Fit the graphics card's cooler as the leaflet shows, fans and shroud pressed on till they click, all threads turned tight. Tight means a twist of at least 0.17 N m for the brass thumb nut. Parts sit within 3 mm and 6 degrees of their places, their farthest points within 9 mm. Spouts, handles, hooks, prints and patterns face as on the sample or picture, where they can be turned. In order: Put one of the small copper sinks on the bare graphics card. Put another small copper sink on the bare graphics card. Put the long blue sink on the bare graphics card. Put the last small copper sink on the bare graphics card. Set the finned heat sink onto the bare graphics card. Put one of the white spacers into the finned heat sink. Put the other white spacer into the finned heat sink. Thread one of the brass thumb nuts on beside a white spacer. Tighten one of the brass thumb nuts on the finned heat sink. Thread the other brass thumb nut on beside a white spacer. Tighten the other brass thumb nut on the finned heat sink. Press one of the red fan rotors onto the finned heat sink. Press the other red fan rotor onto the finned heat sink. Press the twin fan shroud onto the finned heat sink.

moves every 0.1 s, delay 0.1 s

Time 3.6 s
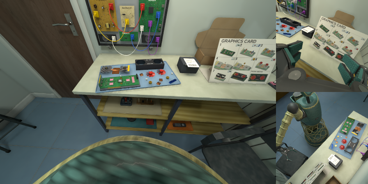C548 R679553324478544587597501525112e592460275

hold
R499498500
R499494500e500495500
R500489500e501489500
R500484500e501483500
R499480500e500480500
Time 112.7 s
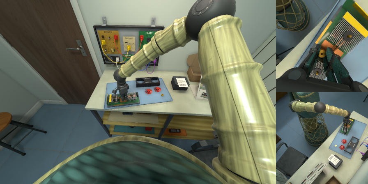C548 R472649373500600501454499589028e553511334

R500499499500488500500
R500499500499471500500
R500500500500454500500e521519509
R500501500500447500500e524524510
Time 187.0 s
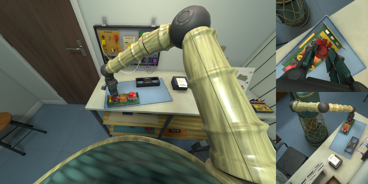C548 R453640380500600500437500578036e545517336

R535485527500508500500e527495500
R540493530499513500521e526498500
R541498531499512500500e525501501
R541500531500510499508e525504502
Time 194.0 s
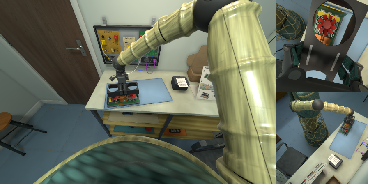C548 R470633381500600500487500599096e552504330

R496511496e495505503
R499509499e497504502
R500506500e499503502
R500503500e500502501
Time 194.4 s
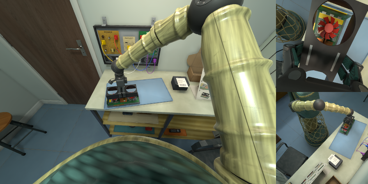C548 R469637380500600500487500599096e551506331

hold
R500500500
hold
hold
R500506500
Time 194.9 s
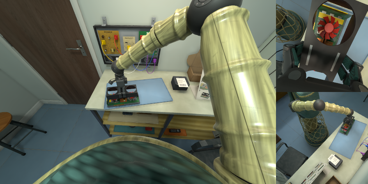C548 R469637380500600500487500599096e551506331

R500513500
R500514500
R500511500
R501509500e499506504
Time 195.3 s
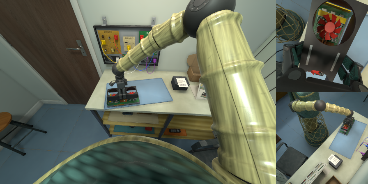C548 R469643380500600500487500599096e549509332

R501509499e500507504
R500510500
R499511500
R499510500
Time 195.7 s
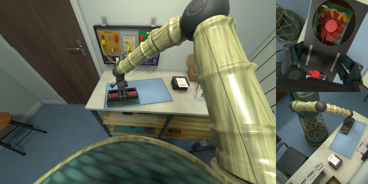C548 R469647380500600500487500599096e548512334

R500510499
R500510499
R500510500
R500508500
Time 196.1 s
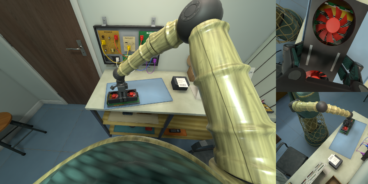C548 R469652380500600500487500599096e546514335

R500507500
R500505500e501504502
R500503500e502504502
hold
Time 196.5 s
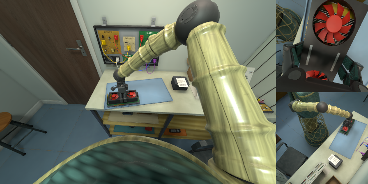C548 R469654381500600500487500599096e546515336

hold
R500506500
R500509500
hold
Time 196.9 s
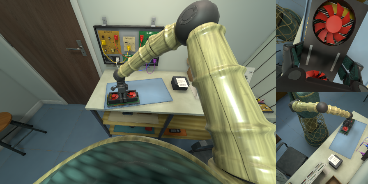C548 R469654381500600500487500599096e546516336

hold
R500512500
R500515500
R500518500
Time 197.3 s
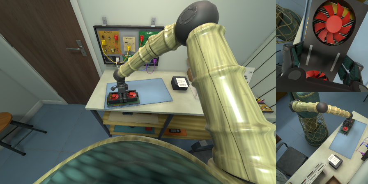C548 R469654381500600500487500599097e546516337

R500520500
R500520500
R500520500
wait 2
R500514500
R500509500e499504502
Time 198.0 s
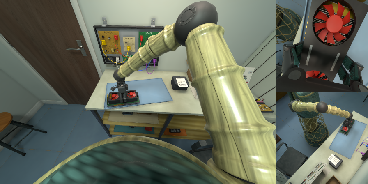C548 R469654381500600500487500599097e545516337

R500504500e501501501
R500500500e500499500
R500498500e500498499
R500497500e500499500
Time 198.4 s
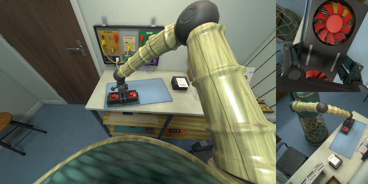C548 R469654380500600500487500599096e546515336

hold
hold
hold
R500500500
R500502500
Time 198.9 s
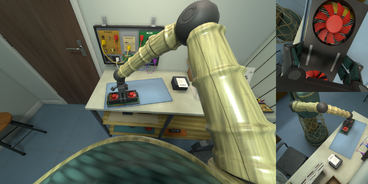C548 R469654380500600500487500599096e546515336

hold
R500503500500500500506
hold
R500503500500500500510
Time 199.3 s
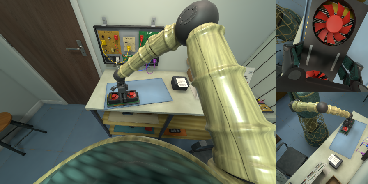C548 R469654381500600500487500599097e546515336

hold
hold
hold
hold
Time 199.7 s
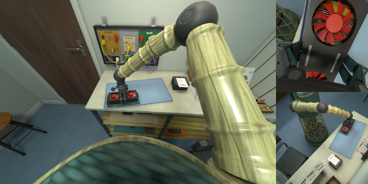C548 R469655381500600500487500599107e546516336

R500500499500500500490
hold
hold
hold
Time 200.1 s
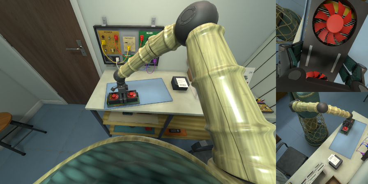C548 R469655380500600500487500599097e546516336

hold
R500500500500500500514
hold
hold
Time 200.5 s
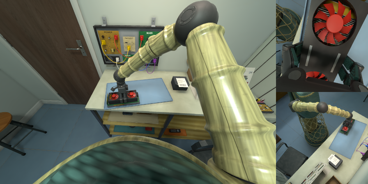C548 R469655381500600500487500599111e546516336

hold
hold
hold
R500491499
R500481499
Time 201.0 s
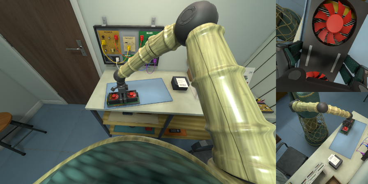C548 R469654380500600500487500599111e546515335

R500469499e510484492
R501462498e513481490
R505459492e515474486
R510461483e517470483
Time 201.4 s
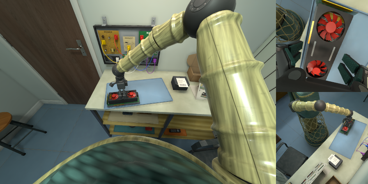C548 R470638379500600501487499599111e551505330

R512469476e517472483
R513478475e515477484
R510486481e511484489
R507491488
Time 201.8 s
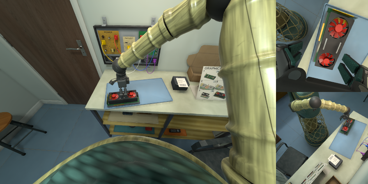C548 R475627369499600501487499599111e557494324

R504495493
R502498497
hold
R500500500
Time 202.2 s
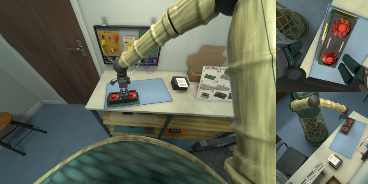C548 R476626367500600500487500599111e559493322

hold
hold
hold
hold
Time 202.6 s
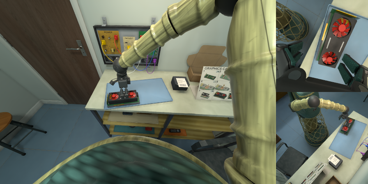C548 R476626367500600500487500599111e559493322

hold
hold
hold
hold
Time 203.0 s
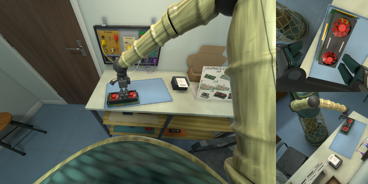C548 R476626367500600500487500599111e559493322

done
